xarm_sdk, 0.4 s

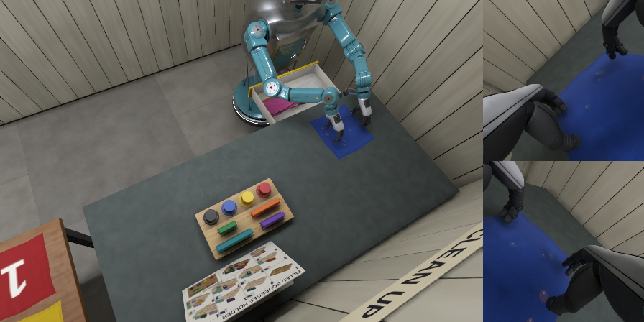R 731 -125 844, 1 1 -100, 100 -1 1, 65, tips 15 12 124, 21 99 126, 4 84 125. L 734 51 843, 0 -1 -100, -100 1 0, 54, tips 15 -14 125, 21 -82 126, 5 -84 125. Base. Camera 1063 -953 2016, -33 26 -91, 52 85 6
right.set_servo_cartesian([731.4, -125.0, 844.5, 179.7, -0.6, 89.2])
right.set_gripper_position(573)
right.move_thumb(15.1, 11.9, 124.4)
right.move_index(20.8, 98.8, 126.1)
right.move_middle(4.2, 84.3, 125.2)
left.set_servo_cartesian([733.6, 50.5, 843.0, -179.7, -0.3, -90.5])
left.set_gripper_position(477)
left.move_thumb(15.2, -13.6, 124.7)
left.move_index(21.0, -81.5, 125.6)
left.move_middle(4.5, -83.5, 125.2)
base.move(0.0, 0.0, 0.0)

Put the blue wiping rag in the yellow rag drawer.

right.set_servo_cartesian([742.4, -125.1, 826.9, 179.7, -0.6, 89.5])
right.set_gripper_position(512)
right.move_thumb(15.1, 14.1, 124.4)
right.move_index(20.7, 85.5, 126.0)
right.move_middle(4.2, 82.1, 125.2)
left.set_servo_cartesian([743.5, 49.8, 826.1, -179.6, -0.3, -90.5])
left.set_gripper_position(522)
left.move_thumb(15.2, -10.2, 124.6)
left.move_index(21.0, -83.9, 125.6)
left.move_middle(4.6, -83.9, 125.2)
base.move(0.2, 0.0, 0.0)
